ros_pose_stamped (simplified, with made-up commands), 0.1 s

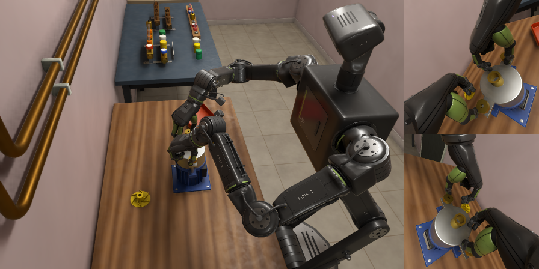R 483 -165 968, 0 0 -100, 82 57 0, 33, tips 19 25 124, 24 73 125, 6 74 125, -10 40 66, -21 39 60. L 500 -45 967, 0 1 -100, -85 53 0, 36, tips 12 -23 124, 23 -74 125, 6 -74 125, -9 -40 65, -21 -39 59. Base. Camera 552 733 1772, -11 -74 -66, -99 13 2
right_pose: {position: {x: 0.4826, y: -0.1652, z: 0.9675}, orientation: {x: 0.466, y: 0.885, z: 0.001, w: 0.001}}
right_gripper: {position: 0.0330}
right_thumb: {thumb_x: 0.0191, thumb_y: 0.0254, thumb_z: 0.1239}
right_index: {index_x: 0.0240, index_y: 0.0731, index_z: 0.1254}
right_middle: {middle_x: 0.0061, middle_y: 0.0736, middle_z: 0.1252}
right_ring: {ring_x: -0.0101, ring_y: 0.0405, ring_z: 0.0662}
right_little: {little_x: -0.0210, little_y: 0.0388, little_z: 0.0600}
left_pose: {position: {x: 0.4996, y: -0.0450, z: 0.9665}, orientation: {x: -0.483, y: 0.876, z: 0.003, w: 0.002}}
left_gripper: {position: 0.0357}
left_thumb: {thumb_x: 0.0115, thumb_y: -0.0229, thumb_z: 0.1239}
left_index: {index_x: 0.0235, index_y: -0.0736, index_z: 0.1254}
left_middle: {middle_x: 0.0064, middle_y: -0.0737, middle_z: 0.1252}
left_ring: {ring_x: -0.0094, ring_y: -0.0402, ring_z: 0.0654}
left_little: {little_x: -0.0215, little_y: -0.0392, little_z: 0.0593}
base: {forward: 0.0000, left: 0.0000, turn_left: 0.000}

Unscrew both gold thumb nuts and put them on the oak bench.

right_pose: {position: {x: 0.4797, y: -0.1841, z: 0.9668}, orientation: {x: 0.467, y: 0.884, z: 0.001, w: 0.000}}
right_gripper: {position: 0.0405}
right_thumb: {thumb_x: 0.0161, thumb_y: 0.0174, thumb_z: 0.1249}
right_ring: {ring_x: -0.0102, ring_y: 0.0406, ring_z: 0.0662}
right_little: {little_x: -0.0211, little_y: 0.0391, little_z: 0.0595}
left_pose: {position: {x: 0.4832, y: -0.0508, z: 0.9669}, orientation: {x: -0.483, y: 0.876, z: 0.003, w: 0.002}}
left_gripper: {position: 0.0405}
left_thumb: {thumb_x: 0.0137, thumb_y: -0.0186, thumb_z: 0.1239}
left_index: {index_x: 0.0234, index_y: -0.0737, index_z: 0.1254}
left_middle: {middle_x: 0.0063, middle_y: -0.0737, middle_z: 0.1252}
left_ring: {ring_x: -0.0094, ring_y: -0.0402, ring_z: 0.0655}
left_little: {little_x: -0.0213, little_y: -0.0393, little_z: 0.0593}
base: {forward: -0.0003, left: 0.0000, turn_left: -0.001}
